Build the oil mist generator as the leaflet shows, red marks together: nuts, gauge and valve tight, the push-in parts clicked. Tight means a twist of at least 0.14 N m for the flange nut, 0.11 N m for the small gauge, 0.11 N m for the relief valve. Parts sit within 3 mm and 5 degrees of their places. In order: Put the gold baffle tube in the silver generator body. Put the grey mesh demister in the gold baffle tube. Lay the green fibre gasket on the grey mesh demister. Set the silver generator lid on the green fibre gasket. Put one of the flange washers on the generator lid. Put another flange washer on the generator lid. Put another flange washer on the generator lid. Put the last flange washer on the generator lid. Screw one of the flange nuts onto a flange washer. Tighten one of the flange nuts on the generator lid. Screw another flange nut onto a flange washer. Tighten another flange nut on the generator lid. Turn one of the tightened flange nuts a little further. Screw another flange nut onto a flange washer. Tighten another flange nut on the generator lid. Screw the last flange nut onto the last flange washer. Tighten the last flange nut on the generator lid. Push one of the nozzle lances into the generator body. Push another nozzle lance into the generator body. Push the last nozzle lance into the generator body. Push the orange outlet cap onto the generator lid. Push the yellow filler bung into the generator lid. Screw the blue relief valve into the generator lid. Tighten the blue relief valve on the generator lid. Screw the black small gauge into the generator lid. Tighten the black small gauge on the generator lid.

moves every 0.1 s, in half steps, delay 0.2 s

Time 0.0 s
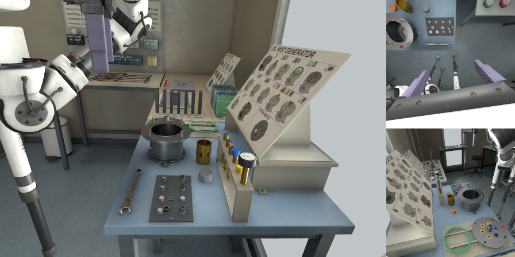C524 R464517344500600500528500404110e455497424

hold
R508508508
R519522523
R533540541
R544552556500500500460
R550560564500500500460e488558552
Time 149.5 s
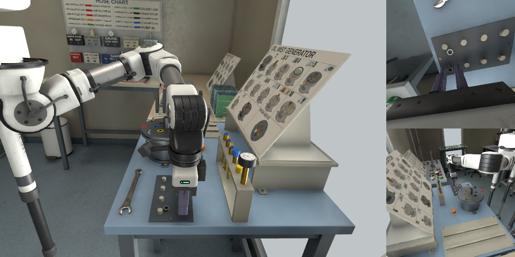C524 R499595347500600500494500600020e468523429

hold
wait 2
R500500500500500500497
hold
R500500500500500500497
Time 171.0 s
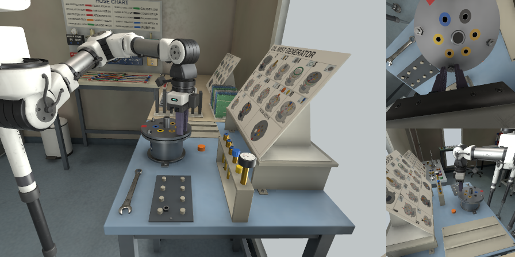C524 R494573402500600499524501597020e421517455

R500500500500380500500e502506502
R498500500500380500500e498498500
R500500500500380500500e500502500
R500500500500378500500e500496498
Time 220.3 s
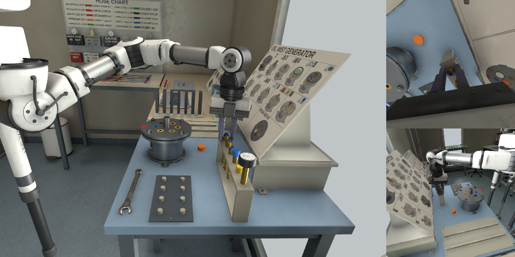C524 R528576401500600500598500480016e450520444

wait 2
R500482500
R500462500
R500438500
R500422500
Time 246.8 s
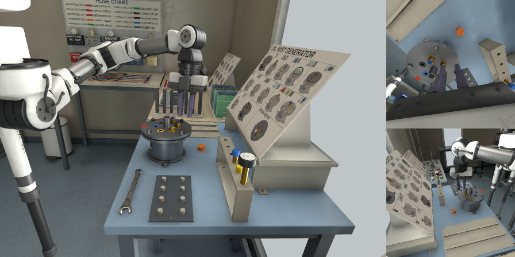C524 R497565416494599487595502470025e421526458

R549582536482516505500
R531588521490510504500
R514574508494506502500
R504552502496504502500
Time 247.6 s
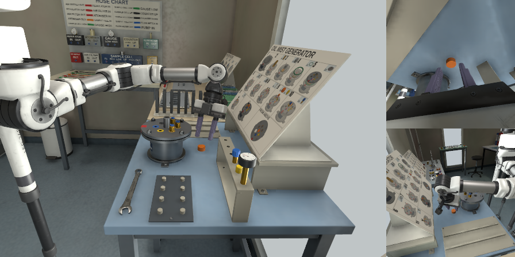C524 R512589427484594469589500455040e434543457

hold
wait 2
R498518496
R494536490500500498500
R494544488
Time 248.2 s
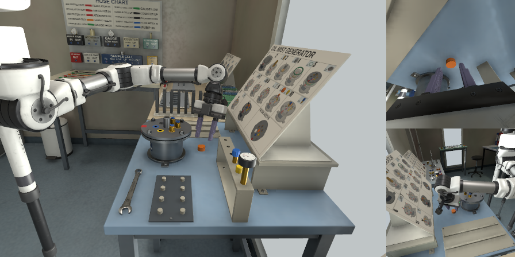C524 R512589427484594470589500455040e434543457

R494536488
R496520492
R498508498
hold
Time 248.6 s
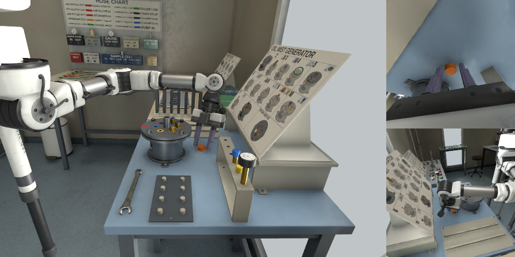C524 R511597425485594470589500455040e433547457

R500500500500500500460
R500500500
hold
hold
hold
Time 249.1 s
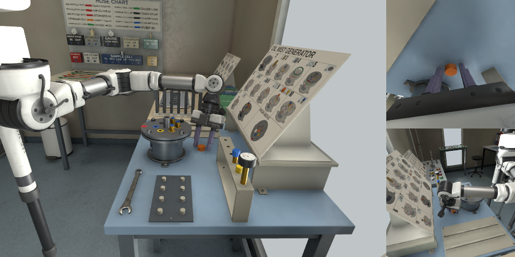C524 R511598425485594470589500455040e432548457

hold
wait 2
R500494500
R500488500
R500472500
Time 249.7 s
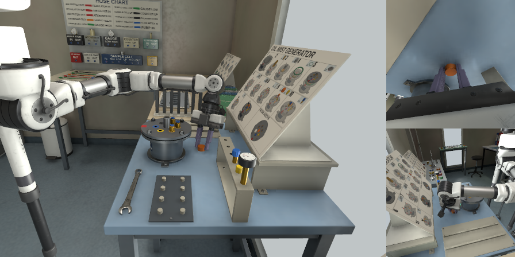C524 R511598425485594470589500455027e432548457

R500456500
R498432500
R494414498
R480406493e486434498
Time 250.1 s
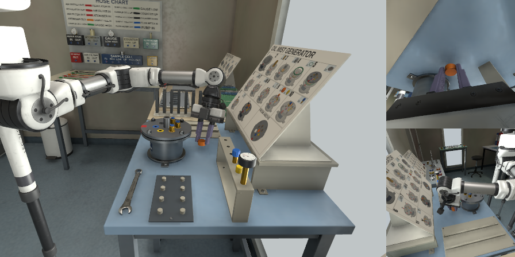C524 R511591425485594470589500455027e432545457

R464410489e468424499
R445420484e454436502
R431436480498500502500e440462508
R419452475e432476510
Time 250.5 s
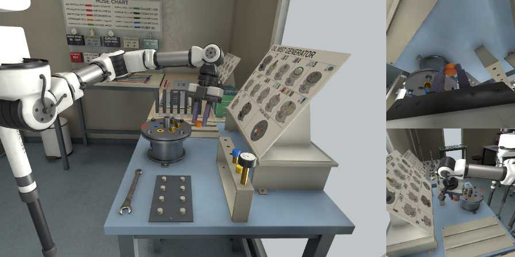C524 R506572423486594470589499455027e429532457

R415462473e428482510
R421470475
R435476480
R456490486
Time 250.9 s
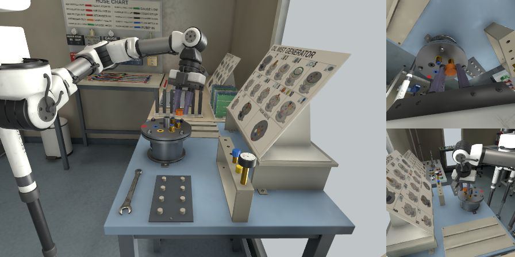C524 R489562418485594470589500455027e416525458

R476502491498500500500
hold
hold
R500500500
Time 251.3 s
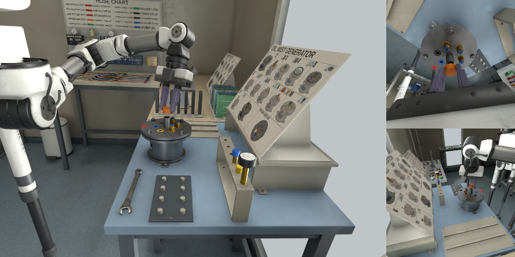C524 R481560415485594469589500455027e407525459

hold
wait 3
R500512498
R500522498
R500526498
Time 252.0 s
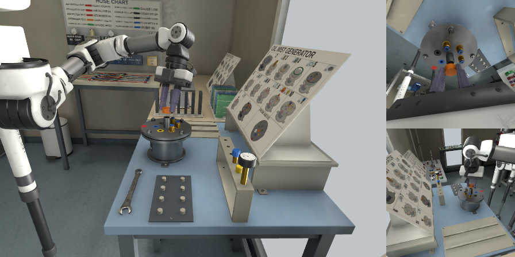C524 R481560415485594469589499455027e407525459

R500520498
R500510500
R500504500
hold
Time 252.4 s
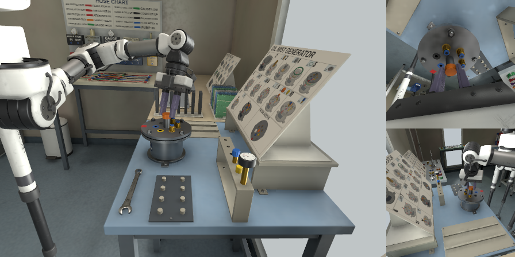C524 R481565414485594469589500455027e407528460

R500500500
R500502500
R500510500
R500520500
R500526500
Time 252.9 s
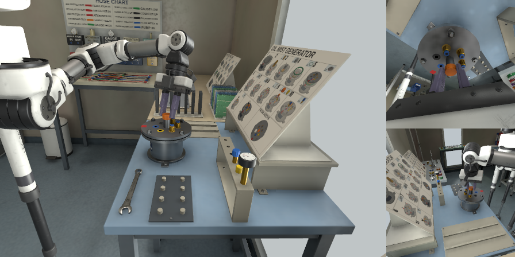C524 R481565414485594469589499455027e407528460

R500528500
R500530500
hold
hold
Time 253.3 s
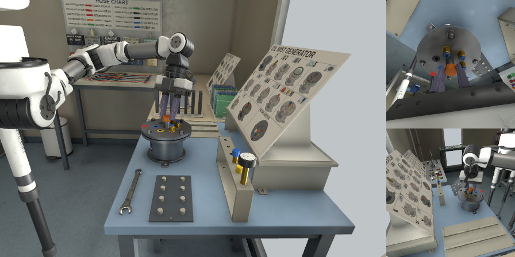C524 R481567414485594469589499455027e407529460

R500516500e496494498
R500504500502500500510e496492498
R500500500502500500506
hold
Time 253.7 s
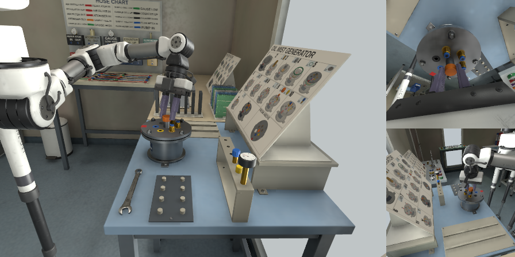C524 R481567414485594468589499455027e407528460

hold
hold
hold
hold
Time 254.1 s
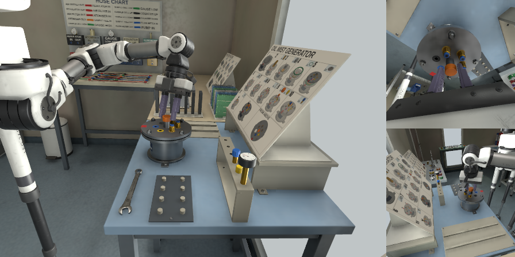C524 R481567414485594469589500455037e407528460

hold
hold
hold
hold
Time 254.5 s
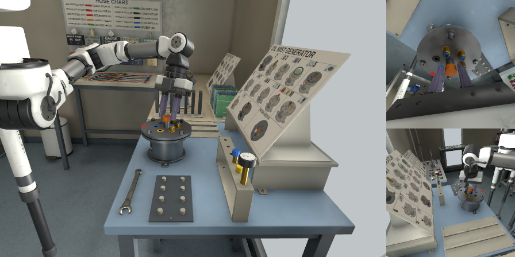C524 R481567414485594469589500455033e407528460

R502484506
R506468508
R512460496502500498500
R521464481504500498500
R535480457508500496500
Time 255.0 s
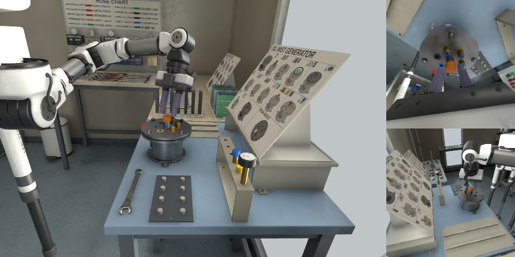C524 R482563415485594469589500455033e407527460

R552498440510500494491
R561508426510500494500e575468477
R565510422512500494500
R565508422512500494500
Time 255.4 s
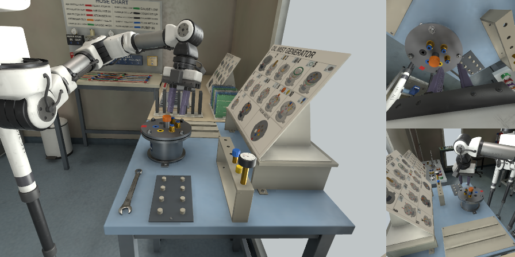C524 R490559406488596475589500455033e416521457

R567508420510500492500
R567508420510500492500e593504463
R565508420512500492500e596510457
R565510420512500492500e588496447
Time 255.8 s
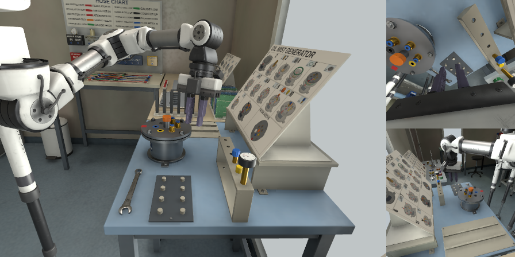C524 R504561389491598483589500455024e434515450

R565508422512500492500e582488439
R565508422512500492500e586510437
R565510424510500494500e584514433
R558514432510500494500e568506434
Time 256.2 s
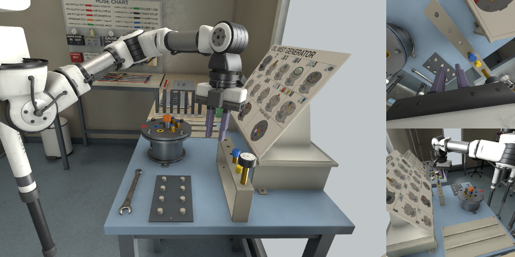C524 R518563373496600492589500455024e453515439

R546516444510500494500
R527524465
R515530484502500496500
R504522496
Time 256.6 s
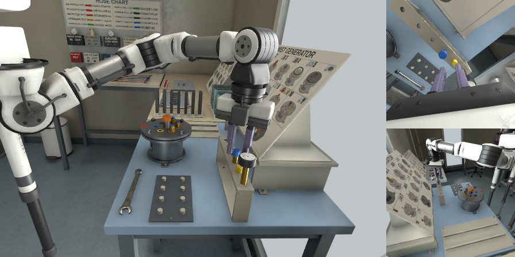C524 R529566359499600500589501455024e468517425

hold
hold
hold
hold
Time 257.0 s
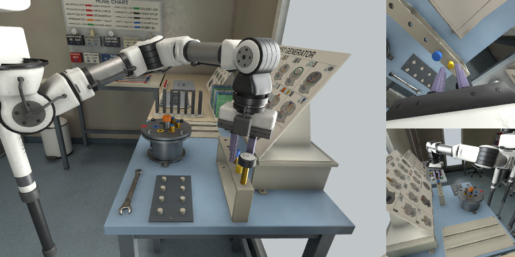C524 R530569358500600500589500455024e470518424

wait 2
R502512502
R504524504500500502500
R502528504
R500524500
R500514500
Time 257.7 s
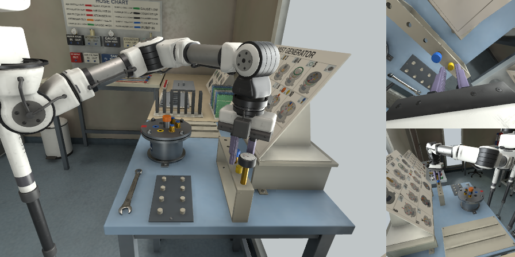C524 R531572359500600500589500455024e470519424

hold
hold
R500500500500500500476
hold
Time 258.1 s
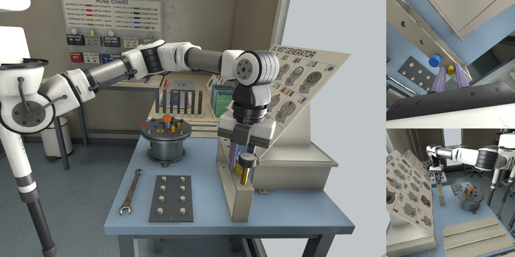C524 R531575359500600500589500455024e471521424

hold
hold
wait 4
R500482500
R498464502
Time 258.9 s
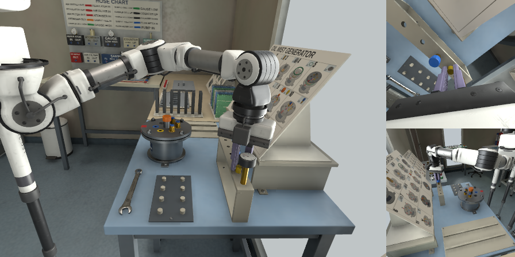C524 R531575359499600500589500455014e471521424

R488448510
R475444521
R453460542
R434482562
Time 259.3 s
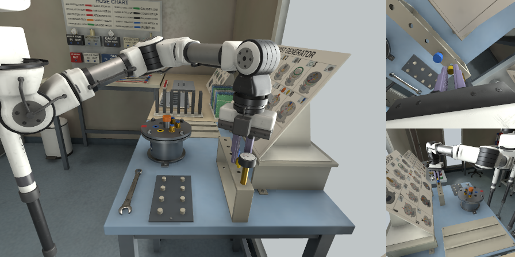C524 R530569360500600500589500455014e470518424

R421494573
R417498575
R417500573
R417500573
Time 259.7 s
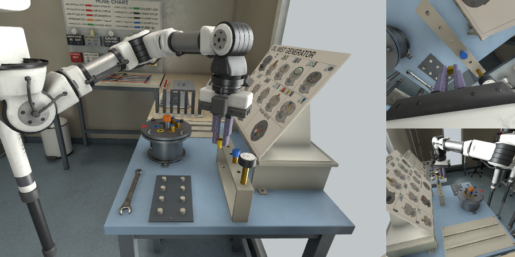C524 R517563371500600500589500455014e457515436

R417498575
R417498575
R417498575
R419500573
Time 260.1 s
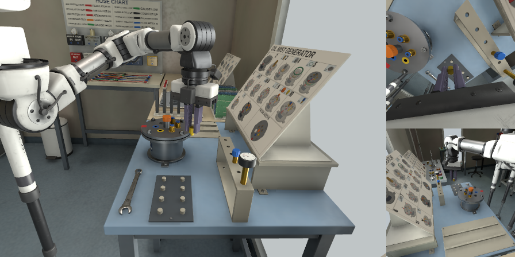C524 R500563386500600500589500455014e438517449

R424502567
R436506558
R459518539
R479528517
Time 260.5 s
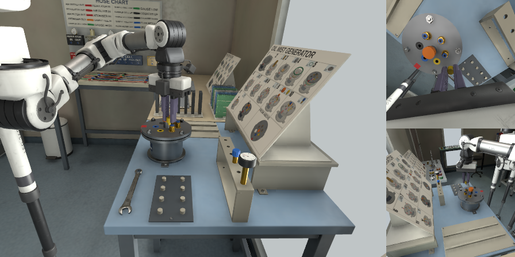C524 R483563401500600500589500455014e416521457

R494522506
hold
hold
hold
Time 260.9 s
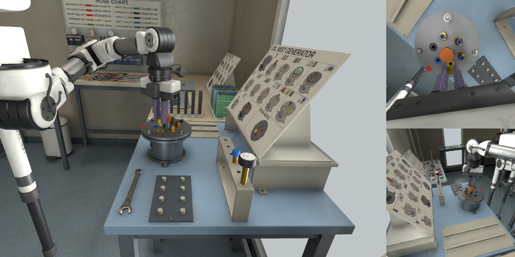C524 R477567406500600501589501455014e407526459

hold
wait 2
R500512500
R500526500
R500532500
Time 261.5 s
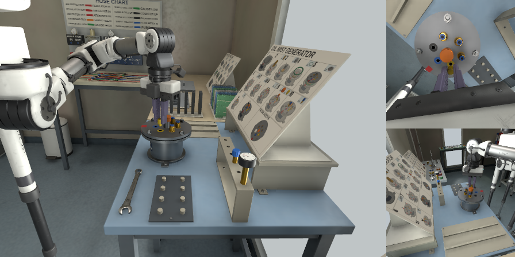C524 R477567406500600501589501455014e408526459

R500530500
R500530498
R500538498498500500500
R500536498
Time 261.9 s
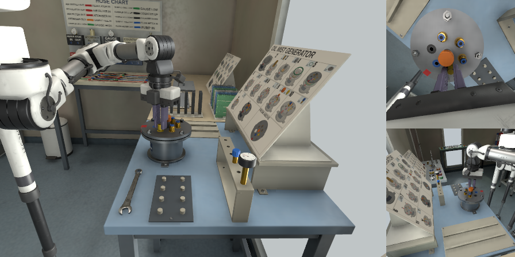C524 R477572406500600501589500455014e407528460

R500528498
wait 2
R500514498
R500502498498500502510
R500500498498500502507
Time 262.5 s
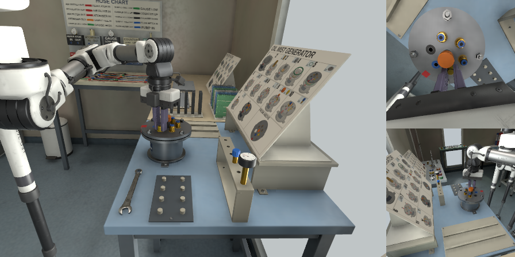C524 R477573406501600501589500455014e407529460

hold
hold
R500500500500500500500
hold
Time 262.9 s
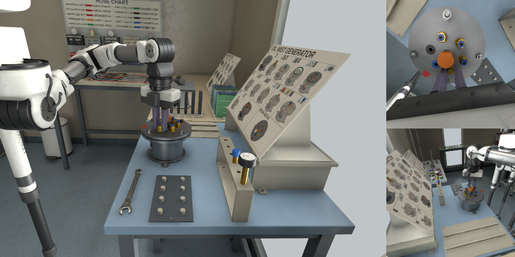C524 R477573406500600500589500455024e407529460

hold
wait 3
R500484500
R502468498500498500500e500474494
R510458492500484500500e508462490
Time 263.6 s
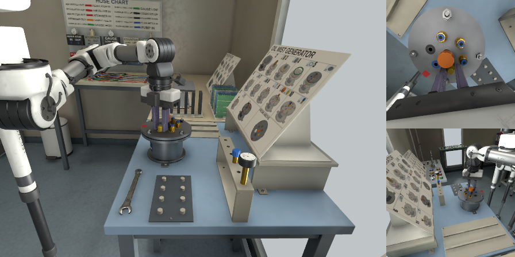C524 R477573406500600500589500455021e407529460

R523460485500468500500
R545474468500444500500
R566488452500424500506
R578496443500412500500e591458467
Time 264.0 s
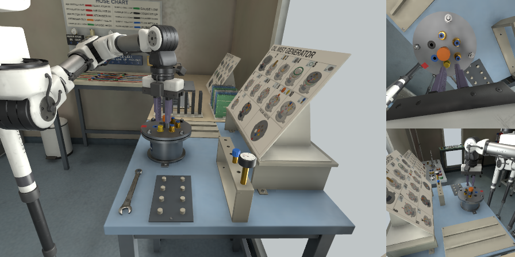C524 R480565404500600500596500470021e409522458

R582496441500406500500e603492472
R584498441500406498500e603502468
R584498439500406498500e601506461
R582496439500406498500e594496453
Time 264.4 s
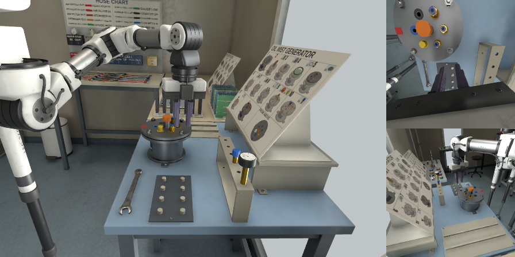C524 R497563392499600500594501534027e428514452

R582496439500406498500e590504451
R582496441500406498500e584498443
R582498441500408500500e578504443
R572496448500418498500e568508446
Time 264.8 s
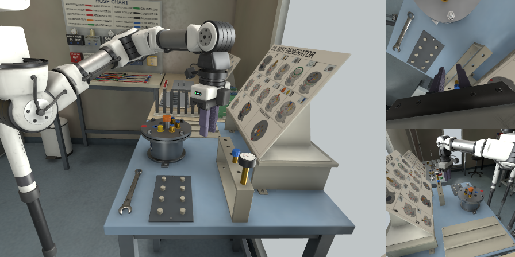C524 R514563380500600500552500585027e448514442

R557500458500432498500
R537506475500456498500
R518512487500478498500
R506512496
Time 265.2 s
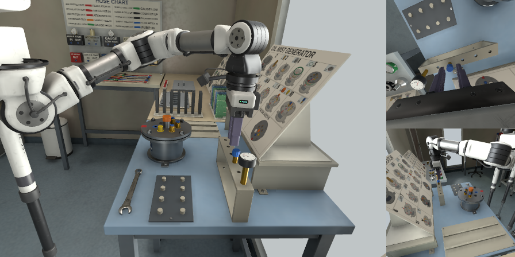C524 R528562370500600500499500600027e463515431

hold
hold
hold
hold
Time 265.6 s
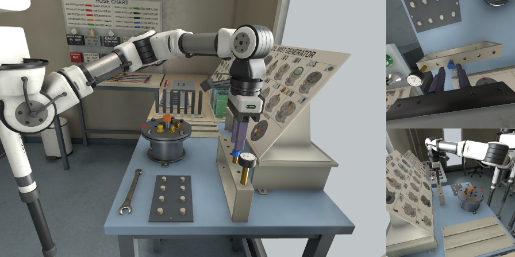C524 R530564369500600500494500600027e464515429

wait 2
R502512500
R502526502500500502500
R500530502
R500524500
R500514500
